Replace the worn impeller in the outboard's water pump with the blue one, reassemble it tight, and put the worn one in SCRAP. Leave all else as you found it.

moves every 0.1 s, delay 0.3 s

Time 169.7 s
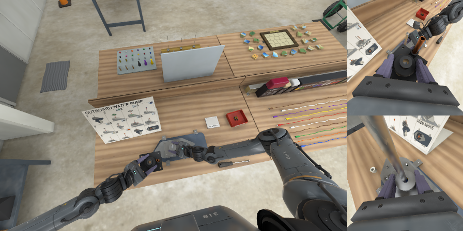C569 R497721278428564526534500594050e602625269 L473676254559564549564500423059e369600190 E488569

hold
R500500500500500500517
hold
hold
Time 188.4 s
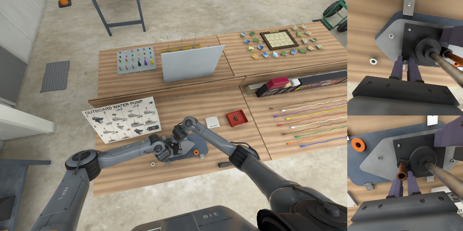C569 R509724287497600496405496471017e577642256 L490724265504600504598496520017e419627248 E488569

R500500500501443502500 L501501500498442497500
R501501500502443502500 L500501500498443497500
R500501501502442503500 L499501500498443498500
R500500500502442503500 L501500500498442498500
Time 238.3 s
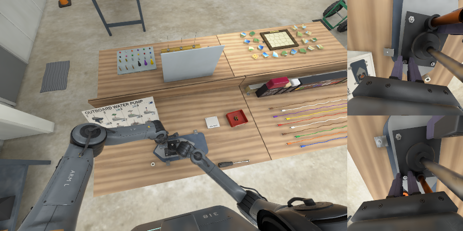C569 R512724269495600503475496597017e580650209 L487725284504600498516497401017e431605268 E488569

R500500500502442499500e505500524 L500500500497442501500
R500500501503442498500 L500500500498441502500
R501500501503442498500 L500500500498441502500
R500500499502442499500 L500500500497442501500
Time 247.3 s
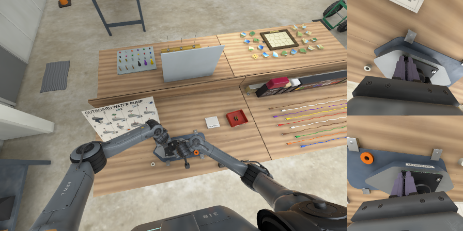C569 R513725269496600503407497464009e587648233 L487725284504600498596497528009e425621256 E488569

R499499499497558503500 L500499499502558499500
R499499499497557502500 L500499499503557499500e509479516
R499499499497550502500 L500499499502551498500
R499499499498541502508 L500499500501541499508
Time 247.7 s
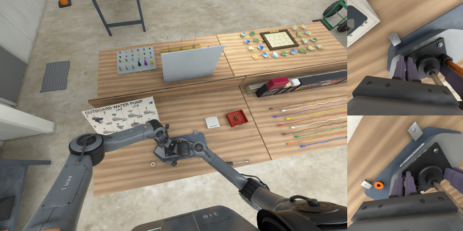C569 R513725269495600503413494550009e584650219 L487725284504600498582495443009e427613263 E488569

R499499499499524501500 L500499500501525500500
R499499499499509500500 L500500500501510500500
hold
hold
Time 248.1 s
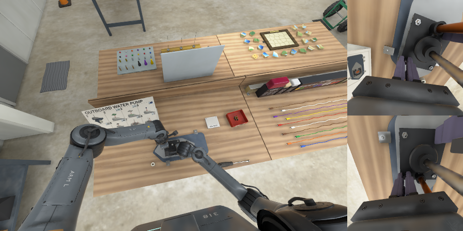C569 R513725269495600503472496596009e582650210 L487725284504600497520497402009e431605268 E488569

hold
R498500500
hold
L500499500
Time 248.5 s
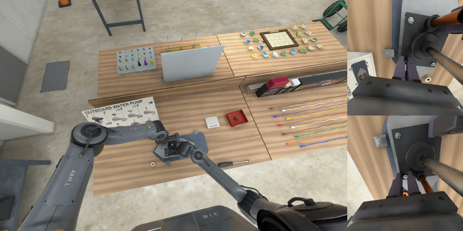C569 R513724269495600503481497598017e581650209 L487725284504600498511498401009e432604269 E488569

hold
hold
hold
R500500500501483500500 L500500500499483500500
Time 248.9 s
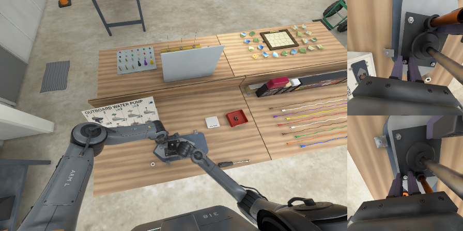C569 R512724269495600503480497598017e581650209 L487725284504600498511497401017e432604269 E488569

R500500500502465500500e505499512 L500500500498465500500
R500500501502453499500 L500501500498453501500
R501500501503445498500 L500500500498446501500
R500500500503442499500 L500500499497443501500
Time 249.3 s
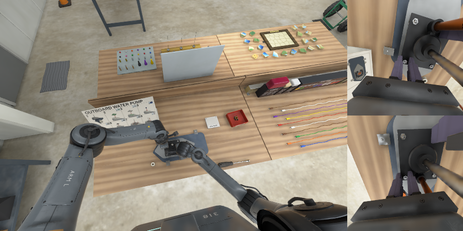C569 R512724269495600503463495593017e581650210 L487725284505600498529497404017e431605268 E488569

R500500500502442499500e505499529 L500500500497442502500
R500500500502442498500 L500501500497441502500
R501500501503443498500 L500500501498441502500
R500500500502443499500 L500500499498442502500
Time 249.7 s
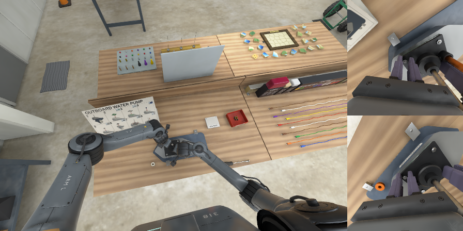C569 R512725269494600503406494535017e585650219 L487725284505600497590495456017e426613262 E488569

R500500500502442498500e506489540 L501500499498442501500
R500500500502442498500 L500500500497442501500
R500500500502442498500 L499501501497442501500
R501500500502442499500 L500501500498442501500
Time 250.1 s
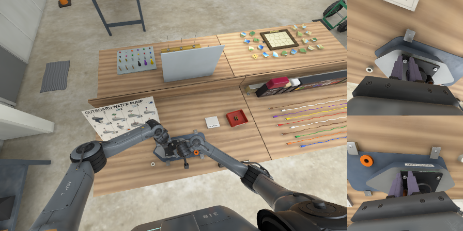C569 R513724269495600503414497449017e588647235 L487725284504600498591497542017e425621256 E488569

R501500500502443499500 L500500499498442502500
R500500500503442499500 L501500500497442502500
R499500500503442499500 L501500500497441501500e505513485
R500500500502442498500 L500500500498441501500
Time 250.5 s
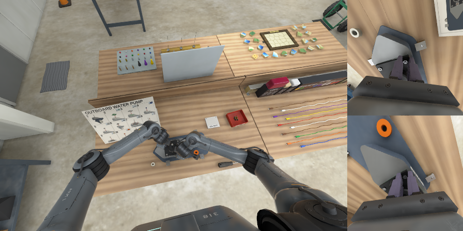C569 R513725269495600502485502401017e590642251 L487725284505600498524501597017e425629248 E488569

R500500500502443498500 L499500500498443502500
R500500501502450499500 L500500500497450501500
R501500501502459499490 L501500500498459501490
R500500500501475500500 L500500500499475501500
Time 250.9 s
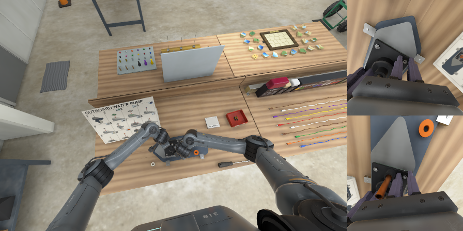C569 R512725269496600502567505426017e589635263 L487725284504600498440504580017e427635241 E488569

R499500499500490500500 L501500499500491500500
L500500500500498500500
R500500500500502500500 L500500500500501500500
R500500500500510500500 L500500500501510500500
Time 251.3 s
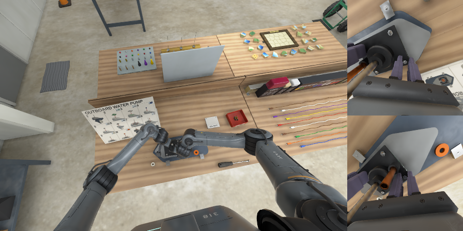C569 R512725269495600502595505468010e588630270 L487725284504600497409505540017e430639235 E488569

R500500500499521501497 L500500500501521499500
R500500500498537501500e504508488 L500500500501538499497
R500500500498550501500 L501500500502552499500
R500500500498556502500 L501500500503557498500
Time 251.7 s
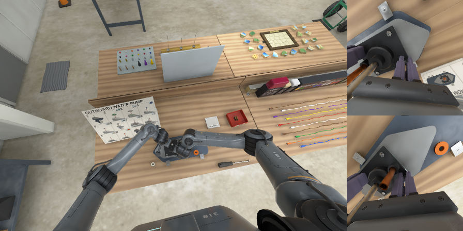C569 R512725269496600502591505459009e588631270 L487725284504600498413505549009e430639235 E488569

R500500500497557502500 L501500500503558498500
R500500500497557502500 L501500500503558498500
R499500500497557502500 L501500500502558499500
R499500500497557502500 L501500499502559499500
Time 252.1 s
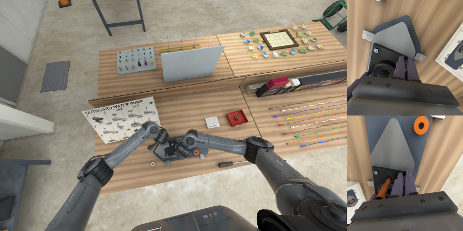C569 R513725269495600503538504408009e590636262 L487725284505600498472503596009e427634242 E488569

R499500500497557502500 L501500499503559498500
R499500499497557502500e496513468 L501500499503558498500
R499499499497557502500 L501500499503558499500e500481519
R499499499497556502500 L501500499503559499500
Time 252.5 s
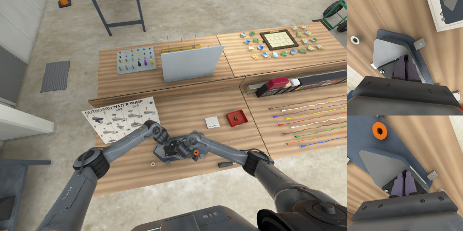C569 R513725269495600502454500411009e590643249 L487725284504600497557500582009e425627250 E488569

R499499500497557502500 L500500499502559498500
R499499499497557502500 L500500499502558498500
R499499499497557502500 L500500499503558498500
R499499499497556503500e492503471 L500500499503558498500
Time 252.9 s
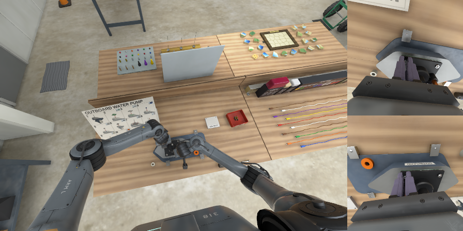C569 R513725269496600503403496477009e588648234 L487725284504600498600496508009e425619257 E488569

R499499499497554503500 L500499499502556499500
R499499499498542502500 L500499499502544499500
R499499499498528501508 L500499499501529499508
R499499499499514501500 L500499500501515500500
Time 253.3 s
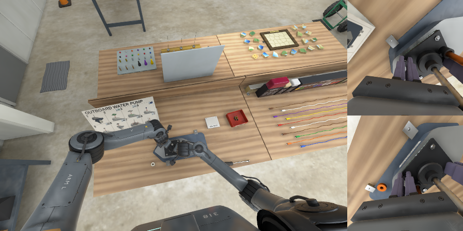C569 R513725269495600503420494559009e584650219 L487725284505600498569495428009e427612264 E488569

R499499499499505501500 L500500500500506500500
hold
R498500500500497500500 L500500500500497500500
R499500500501483499500 L500500500499484500500
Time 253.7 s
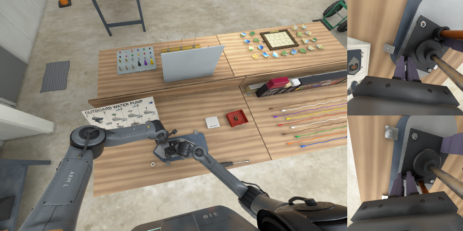C569 R513724269495600503447495585017e583650213 L487725284504600498537496407009e430607267 E488569

R499500500502468499500 L500500499499468501500
R499500500502454499500e507498522 L500500499498454501500
R500500500502447499500 L500500500497447501500
R501500501502451499500 L499500501497450501500
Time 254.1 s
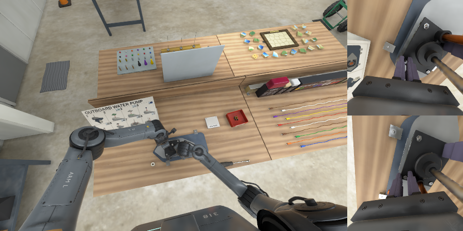C569 R512724269495600503434495575017e582650214 L487725284505600498551496414009e429608266 E488569

R500501500502460499483 L500500500498460501483
R500501499501476500500 L500500500499476501500
R500500500500491500500 L500500500500491500500
L500500500500498500500
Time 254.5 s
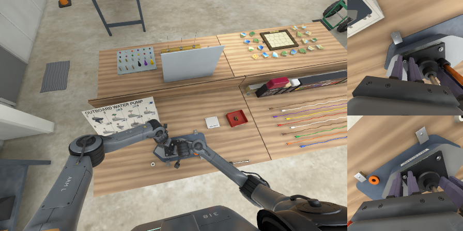C569 R513725269495600503401495512017e585649224 L487725284505600497596495471017e426615261 E488569

R499500500499502500500 L500500500500502500500
R499500500499510500500 L500500500501510500500
R499500500499521501500e497502490 L500500500501521500500
R499500500498538501500 L500500500502537499500
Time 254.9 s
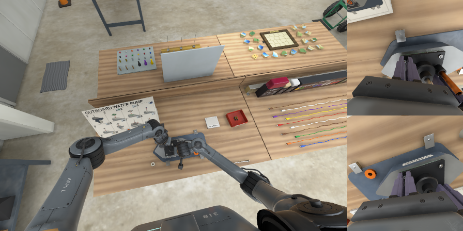C569 R513725269495600503400495497009e587649228 L487725284505600497599495486010e425617259 E488569

R499500500497552502500 L500500500502551499500
R499500500497557502500 L500500500503558499500
R499500500497556502500 L500500500503556499500
R499500500498545502500 L500500500502543499500
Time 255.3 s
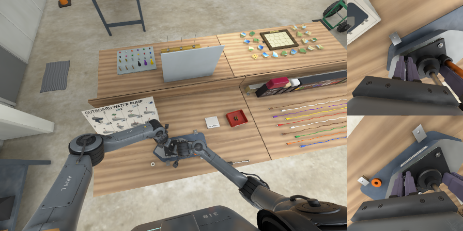C569 R513725269496600503408495539009e585650222 L487725284505600498584495446010e426614262 E488569

R499500500499530502500e497500491 L500500500501529499500
R499500500499516501500 L500500500501516499500
hold
hold
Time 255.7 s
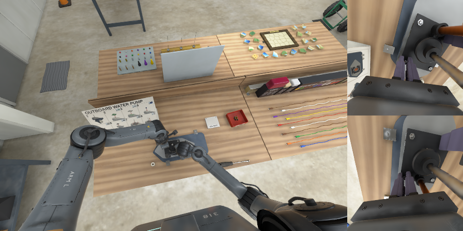C569 R513725269496600503456495590009e582650212 L487725284504600498527497404010e430607267 E488569

R500500500500501501510 L500500500500501500510
R500500500500501501508 L500500500500501500507
hold
hold
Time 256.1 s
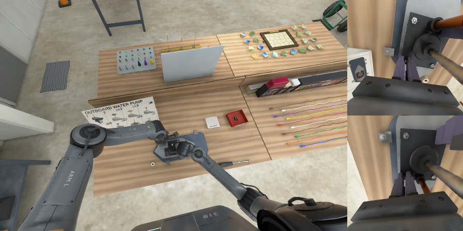C569 R513725269495600502464496593009e581650211 L487725284504600498519497402010e431606268 E488569

hold
hold
R500498500 L500498500
R500490500 L500491500500499500500
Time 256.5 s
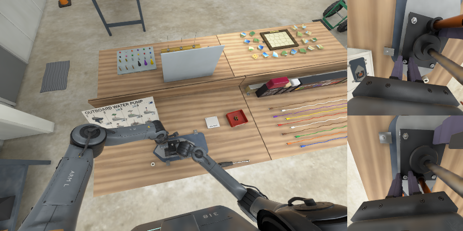C569 R512725269495600502464496593017e581650211 L487725284504600498518497402017e431606268 E488569

R501483499500498500500 L497485500500496500500
R505484493501487499500 L485486500500485502500
R510490486501474498500 L474490499500473502525e475496495
R517495480501461498500 L472492495502468500500
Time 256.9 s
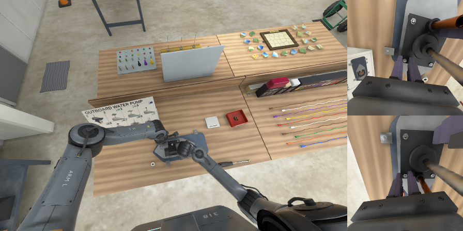C569 R513722269495600503464496593017e581650210 L487722284505600498519497402017e430605268 E488569

R521497475501452498500 L474492491505470497500
R523498473501448498500e523493497 L485491483509482489500
R523498473500447498500e523494502 L496488476513494483500
R522497473500448498500e524493505 L502485473516499481500
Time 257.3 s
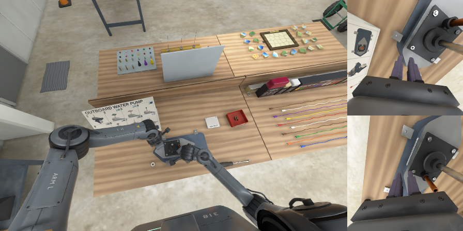C569 R518717263496600502426495568017e585649206 L476717283504600502555500417017e419603266 E488569

R522498473500448498500 L504484471517500480500
R523498475500447498500 L505483470517500479500e454509441
R523499478500448498535 L504482472517500480500e462515433
R523501482499448499500 L502484475516500482500e472516434
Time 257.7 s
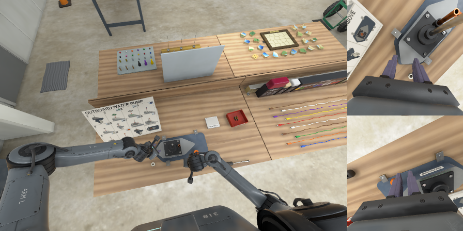C569 R528716250498600501400498494017e597646206 L475712272527594522564500423042e396602252 E488569

R524502489499448499500 L501485478515501484500e483512447
R525503497500447499500 L500488484513501488500
R525505502500447500500 L500492489509500491500
R525505505499447500500 L501496495505500495500
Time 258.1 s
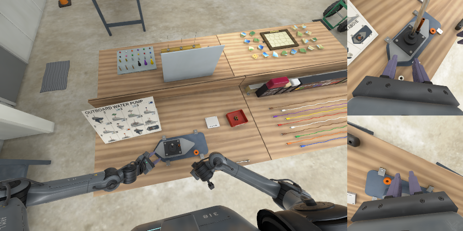C569 R538716242499600500435500424030e612639219 L476705260551575542565499424042e379607226 E488569

R525504504499447500500
R524504504500448500500 L500501499
R525505504500448500500
R524505504500447500500
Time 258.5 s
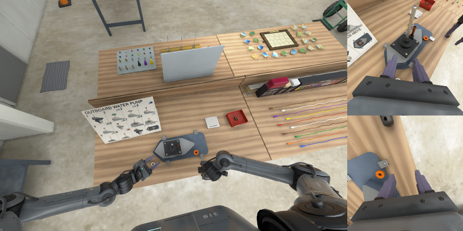C569 R549717242500600500510500401052e623628235 L476701256558564550565500424042e376609216 E488569

R524505505500447500500
R525504505500447500500
R525504504500446500500
R524505504499446500500
